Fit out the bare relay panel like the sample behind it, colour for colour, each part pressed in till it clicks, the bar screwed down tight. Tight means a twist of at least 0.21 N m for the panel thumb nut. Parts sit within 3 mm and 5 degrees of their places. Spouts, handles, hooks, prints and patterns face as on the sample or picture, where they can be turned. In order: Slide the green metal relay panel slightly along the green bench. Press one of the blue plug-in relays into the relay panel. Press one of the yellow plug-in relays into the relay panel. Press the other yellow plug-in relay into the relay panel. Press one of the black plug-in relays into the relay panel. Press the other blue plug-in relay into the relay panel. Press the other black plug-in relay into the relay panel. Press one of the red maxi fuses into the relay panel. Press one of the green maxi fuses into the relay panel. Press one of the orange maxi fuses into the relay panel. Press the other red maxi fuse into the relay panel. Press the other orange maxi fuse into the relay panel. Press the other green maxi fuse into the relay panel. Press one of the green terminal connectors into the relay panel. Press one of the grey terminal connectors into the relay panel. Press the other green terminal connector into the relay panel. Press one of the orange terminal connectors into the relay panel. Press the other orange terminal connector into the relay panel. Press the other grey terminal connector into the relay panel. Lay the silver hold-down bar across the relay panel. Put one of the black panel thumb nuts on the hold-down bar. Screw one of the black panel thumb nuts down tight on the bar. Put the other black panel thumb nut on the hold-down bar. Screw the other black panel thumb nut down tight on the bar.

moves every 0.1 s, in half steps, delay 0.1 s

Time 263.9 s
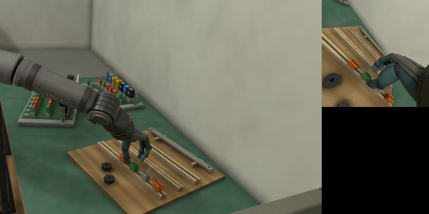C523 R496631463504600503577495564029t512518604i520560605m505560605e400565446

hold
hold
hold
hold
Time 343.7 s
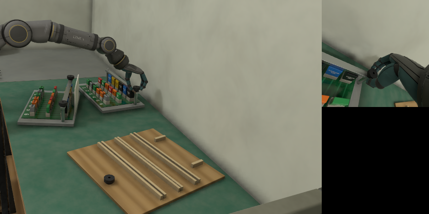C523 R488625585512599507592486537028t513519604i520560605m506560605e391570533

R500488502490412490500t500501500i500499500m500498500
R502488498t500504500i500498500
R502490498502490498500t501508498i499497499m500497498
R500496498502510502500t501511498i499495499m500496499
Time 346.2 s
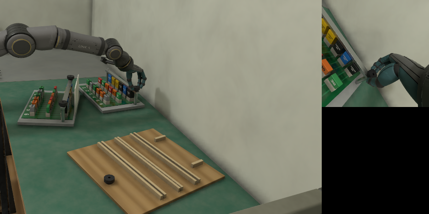C523 R488624585514599507573485566023t513522604i520557605m505558605e395572526

R502500498516616509500
R504498497516620507500t501508498i500496499m500496499
R502498500511586504500t500502500i499499500m500498500
R502498500504536499500t500499500i499501500m500500501
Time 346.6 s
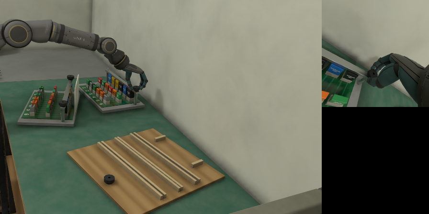C523 R488624586512599508599487510023t513522604i521557605m506558605e388574540

R502500498495468497500t500499500i499502500m500502500
R499502496489414494500t500499500i500502500m500502500
R498502498484380493500t500498500i500503500m500503500
R498496500484374489500t500501500i500498500m500497500
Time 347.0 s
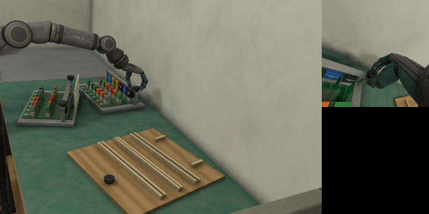C523 R488625585512599507595486528028t513520605i520559605m506560605e391570533

R502488502490412490500t500501500i500495500m500495500
R502488498t500501500m500499500
R502490498502490498500t500501500i500499500m500499500
R500494498502510502500t500506499m500498499
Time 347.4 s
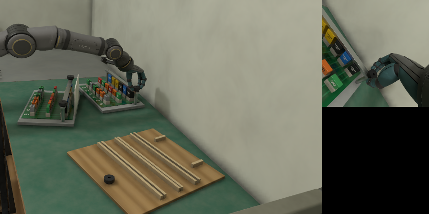C523 R488624586514599507571485569026t513520605i520557606m506559606e396573526

R498500500507548505500t501510498i499497499m499495498
R498502500512586508500t500508499m499496499
R502502498516616509500i499496499m500495499
R504500497518620507500t501505499m500496499
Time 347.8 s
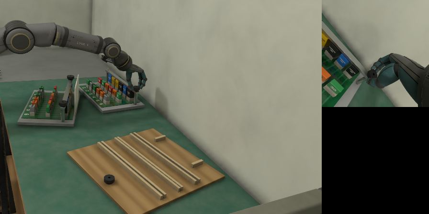C523 R488624586512599507589486544023t512522604i520558605m505559605e391569533

R502500498511586502500t500501500i500498500m500498500
R502500498504536499500t500499500i500501500m500501500
R499502496495468497500t500499500m500502500
R499504496489414496500t500498500i500502500m500502500
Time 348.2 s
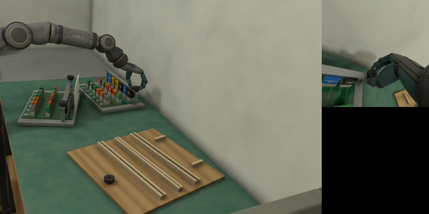C523 R488624586514599508599486502026t513521605i520558606m505559606e388573540

R498500500484380491500t500498500i500503500m500503500
R498494502484376489500t500501500i500499500m500497500
R502486502490412490500i500499500m500494500
R504488497497456494500m500499500
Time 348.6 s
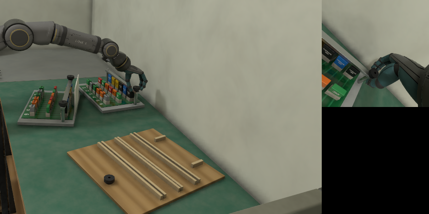C523 R488625586513599506578486561028t513520605i520560606m505560606e396573527

R502492498502490498500t500505499i500498500m500499499
R500496498502510502500t501510498i499496499m500498498
R498500500507548505500t501512497i499495499m500495498
R500502500512586508500t501510497
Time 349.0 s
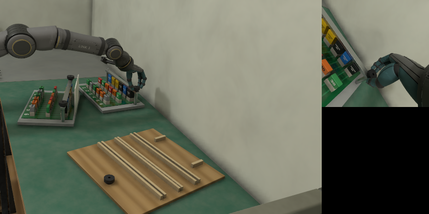C523 R488624585513599507573485567024t513522604i520558605m506559605e395572527

R502500498516616507500t501511498i500495499m500494499
R504498497518620507500i500494499
R502496500513588504500t502509498m499494498
R500498502506548501500t502510497
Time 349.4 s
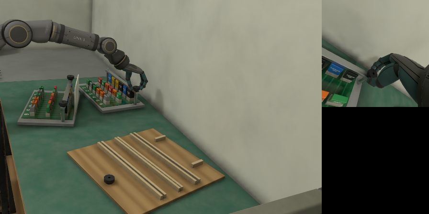C523 R488624585512599508599487510023t512522605i521558605m506557605e388573539

R500498500
hold
hold
R502498500500498498500t502508498i499496499m500498499
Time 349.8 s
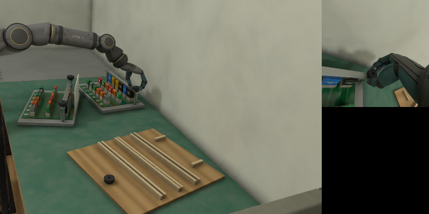C523 R488624585513599508599487497022t511522604i521557605m505557605e388575540

R502500500498488498500t501503500i500499500m500499500
R502500500493452497500t500499500i500501500m500501500
R500502500487410494500t500499500i500502500
R498502500484380493500t500499500i500502500m500502500
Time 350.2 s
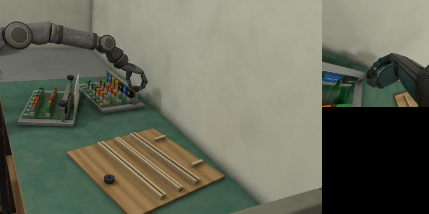C523 R488625585512599507597486520026t512520604i521559606m505558605e389571537

R498496502484376489500t501502500i499498500m501500500
R502490498490412492500t502507499i499495499m501497500
R503488495497456494500t502511498i499493499m500495499
R501492496502492498500t500513497
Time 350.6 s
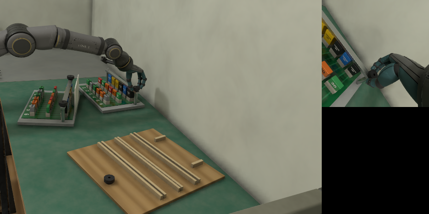C523 R488624586513599507571486569025t514520605i520557605m505558605e396574526

R502494498504512501500t499513497m500495499
R500498500507548505500i499495499
R500500498512586508500
R502500498516616509500t499512497m500496498
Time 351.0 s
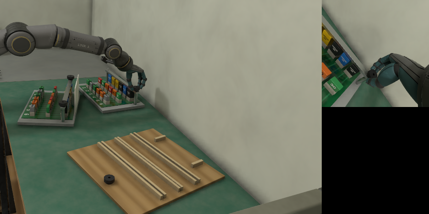C523 R488624586513599507584485552023t512521605i520556606m505558605e393570529

R503498495516620507500t500509498i500497499m500497499
R504496497511586502500t501502500i500498500m500498500
R502498498504536499500t501499500i499500500m500500501
R502500498495468497500t501498500i499501500m500501500
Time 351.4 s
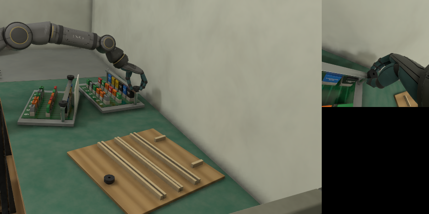C523 R488624586514599507599486500025t511520605i520557606m506558606e388574540

R500502498489414496500t501498500i500502500m500502500
R498502500484380493500t501498500i500503500m500503500
R498494502484376489500t500505500i500498500m500496500
R500488500490412490500t500507500i500498500m500494500
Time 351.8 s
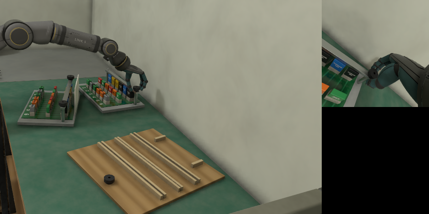C523 R488625586512599506583486554028t513518605i520559606m506560606e394571529

R502488498497456494500m500499499
R502492498502490498500t500503499i500498499m500498499
R500494498504510501500t499508498i500496499m500496498
R500498500507548505500t499509497i500495498m500495498
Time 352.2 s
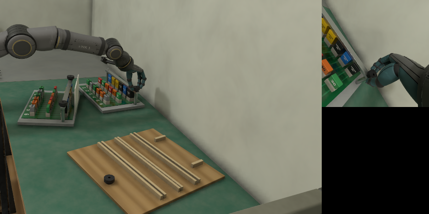C523 R488624586514599507572485568024t513520605i520556605m506557606e396573526

R500502498512586508500t500511497i500496499m500495498
R502500498516616509500t500511497i499496499m499494498
R503498495518620507500t501507499i499498500m499496499
R502498498511584502500t500502500i500499500m500498500
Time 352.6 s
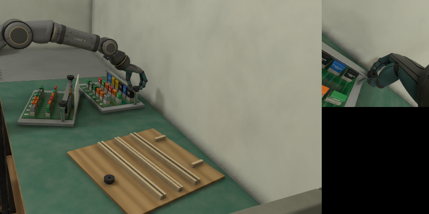C523 R488624586512599508597487518022t513522604i520556605m505558605e389571537

R502498498504534499500t500499500i500500499m501500500
R501500496495468497500t500499500i500501500m501502500
R499502496489416496500t500498500i500502500m500502500
R498500500484382493500t499498500i500503500m500503500
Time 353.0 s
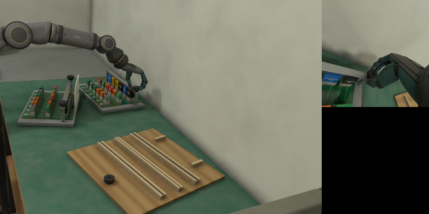C523 R488625585513599507597486519027t513519605i521558605m506559605e389571537

R498494502484376489500t500502500i499500500m499496500
R500488502490410490500i499500500m499494500
R502488498497454494500t500505499i499499500m499498499
R500492498502490498500t500508498i500497499m500498498
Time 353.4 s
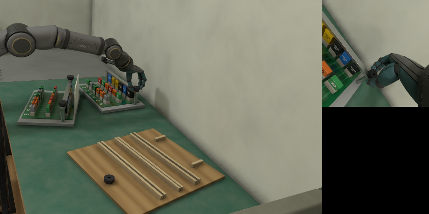C523 R488624586513599507571486569026t513520605i520559605m505558606e396574526

R500496500504510501500t501512497i500495499m500496498
R500498500507548503500m500495498
R500500500512586508500
R502500498516616509500
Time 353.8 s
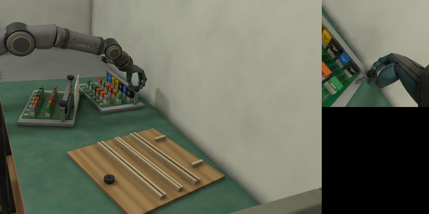C523 R488624586513599507584486552023t513522604i520557605m505558605e393570529

R504498497518620507500i499496499
R502496500513588504500m500494498
R500496500506548499500t500508498i499497499m500496499
Rt500507498
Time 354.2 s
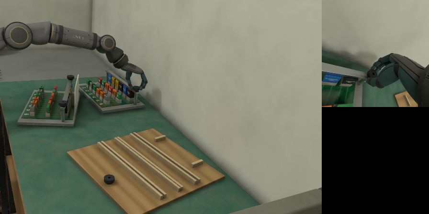C523 R488624586513599508599487499023t513522604i520557605m506558605e388575540

Rt500509498
Rt500508498
Rt500506499i500498500m500497500
R502498498500496500500t500502500i500499500m500499500
R502500498498488500500t500499500i500501500m500501500
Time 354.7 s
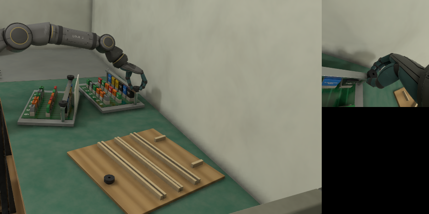C523 R488624586514599508599486497024t513521604i520557605m506558605e388575541

R501502496494452499500t500499500
R499502496487412496500t500498500i500502500m500502500
R498502498484380493500t500498500i500503500m500503500
R498494502484376489500t500501500i500498500m500497500
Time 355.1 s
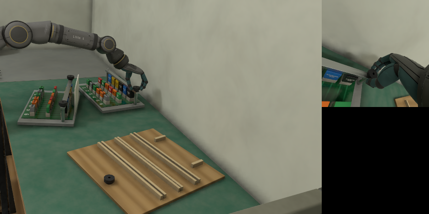C523 R488625585512599507595487528028t513519605i520559605m506559605e391570533

R502490500492412489500i500501500m500495500
R504488497t500504499i499500500m500499499
R502494498502490498500t500507499i500499500m500499499
R500496498502512502500t500511497i500496499m499497498
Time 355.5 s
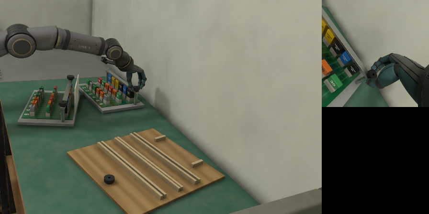C523 R488624586514599507570485569026t513520604i520560605m506558605e396574526

R498500500505548505500
R500502500512586508500t501511497i499496499m500496499
R502502498516616509500t501510498
R504500497518620507500t501507499i500498500m500496499
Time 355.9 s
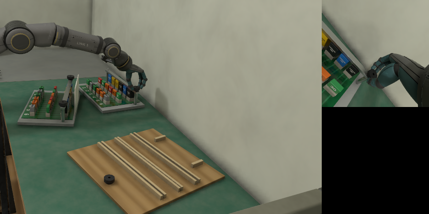C523 R488624586512599507588486544023t512523604i520558605m505558605e391570533

R502498500511586504500t500502500i500499500m500499500
R502500500504536499500t499499500i501500500m499501500
R502502498495468497500t500499500i500502500m500502500
R499504496489414494500t500499500i500503500m500502500
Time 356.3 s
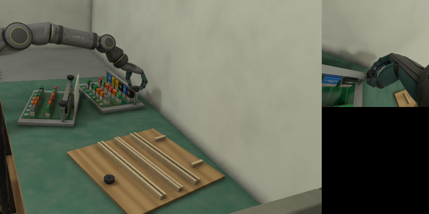C523 R488624586513599508599487502026t512520604i521558605m505559605e388573540

R498502498482380491500t500498500m500502500
R498494502484376489500t500500501i500498500m500498500
R502488502490412490500t500501500i500496500m500496500
R504488497497456494500t500501500m500501501
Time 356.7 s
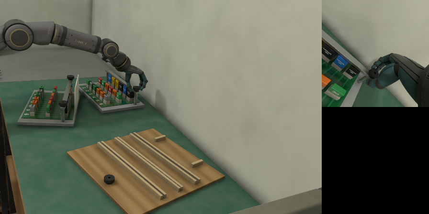C523 R488625586513599506578486561028t512519605i520559605m505560605e396573527

R502492498502490498500i500496500m500502500
R500496498502510502500t500503499i499501500m500499500
R500500500507548505500t501507499i499499500m500496499
R500502498512586508500
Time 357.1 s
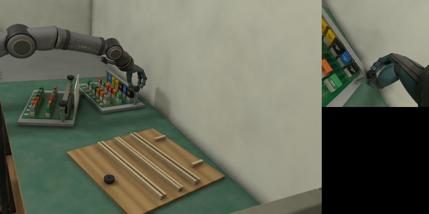C523 R488624586514599507573485567026t512520604i520558605m505560605e395572527

R500502498516616509500t501505499
R502498498518620507500t501503500m500498500
R502496502513586502500t501500500i500499500m500499500
R500498502504536499500t500499500i500500499m500501500
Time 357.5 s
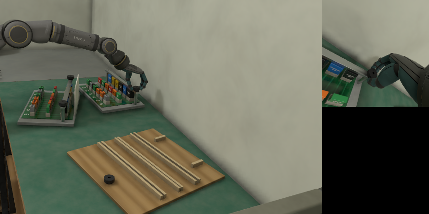C523 R488624585512599508599487510024t511521604i520558605m505557605e388573539

R500500500495468497500t501499500i500502500m500503500
R498504500487414494500t501498500i500503500m500504500
R498500500484380491500t501497500i500503500m500504500
R498494502484376489500t501504500i500497500m500497500
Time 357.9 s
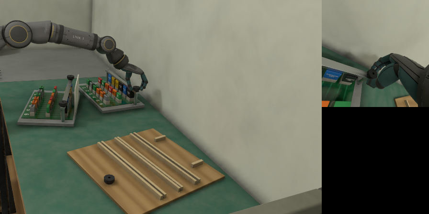C523 R488625585512599507595486529029t512519605i520560605m505561605e391570533

R502488500490412492500t501506500
R503488495497456494500i500496500
R504492497502492498500t500500499i500495500
R502496498504512501500t499500499m500501500
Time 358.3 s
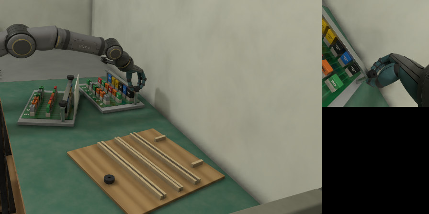C523 R488624586514599507570485570025t514520605i520557605m505558605e396573526

R500500500507548505500t499505499i500499500m500499500
R500504498512586508500t500510498i499499499m500497499
R499502496514614510500t501514497i499497498m500495498
R503498495516620507500i499495498m500494498
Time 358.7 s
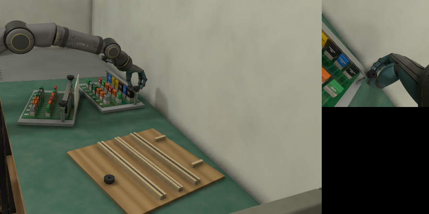C523 R488625586512599507589486544023t513522604i520557605m505558605e391569533

R504496497513588504500t501510498
hold
R502496498
Ri499495499
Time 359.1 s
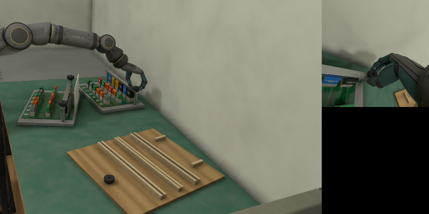C523 R488624586513599508599487498022t514522604i520556605m505557605e388575541

hold
Rt500509498i499497499m500497499
R501498496500498500500t500503500i500499500m500499500
R501500496498488498500t500499500i500501500m500501500
R501500496493452497500t500499500i500501500m500501500
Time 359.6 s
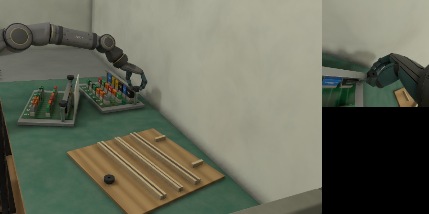C523 R488624586514599508599487498024t513521605i520557605m505558605e388575540

R499502496487412494500t500498500i500502500m500502500
R498502498484380493500t499498500i500503500m500503500
R498496502484376489500t499502499i499500500m500497500
R502488502492410491500t499502500i499500500m500495500
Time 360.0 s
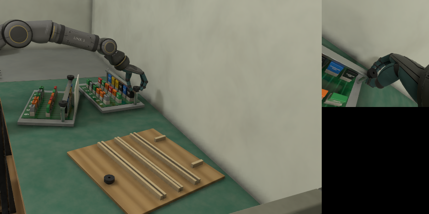C523 R488626585512599506588487546029t514519605i520560605m505560605e394571529

R502486500497456494500t500505499i500498500m500498500
R502490498502490498500t500508499i500497500m500498499
R500496500502510500500t500512497i500495499m500497498
R500500500507548505500
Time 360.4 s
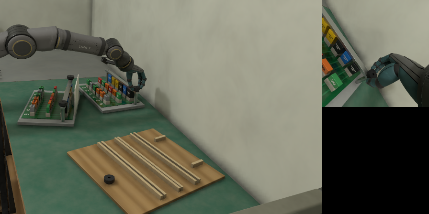C523 R488624585514599507571485569024t513521605i520558605m505558605e396573526

R500502500512586508500t500512497i500495499m500495498
R502500498516616509500
R504498497518620507500t501508498i499497499m500496499
R502498498513586502500t501502500i499499500m500498500
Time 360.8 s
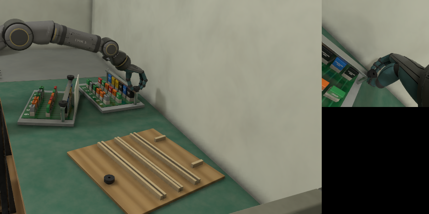C523 R488624585512599507595487527023t512523604i521557605m506558605e389571537

R502500500504536499500t500499500i499500500m500501500
R502500498495468497500t500499500i500502500m500502500
R500504498487414496500t500499500i500502500m500503500
R498502498484380491500t500498500i500503500m500503500
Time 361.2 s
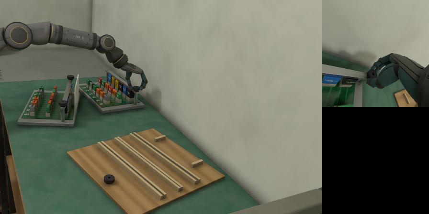C523 R489625585513599507598486511027t513520605i520558605m506559605e389571537

R498494502484376489500t500501500i500498500m499497500
R502488500492412489500t500501500i500495500
R502486498t500501500i500495500m499500500
R502492498502490498500m500502500
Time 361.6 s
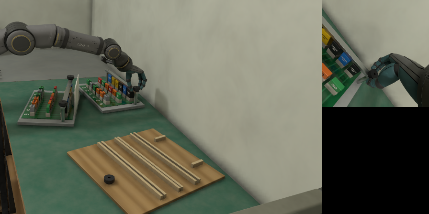C523 R488625586514599507572485568026t513520605i520557605m505559605e396573526

R500496498502510502500t500505499i500499499m500498499
R498500500505548505500t500506499i499498499
R500502498512586508500
R500500498516616509500
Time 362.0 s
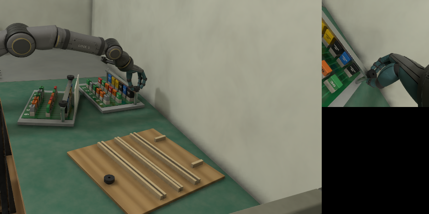C523 R488624586513599507580486558024t512521604i520557605m505559605e393570529

R504498497518620507500
R502498500511584502500t500501500i500499500m500499500
R502500500504534499500t499499500i500499500m500501500
R502500498495468497500t500499500i500501500m500502500
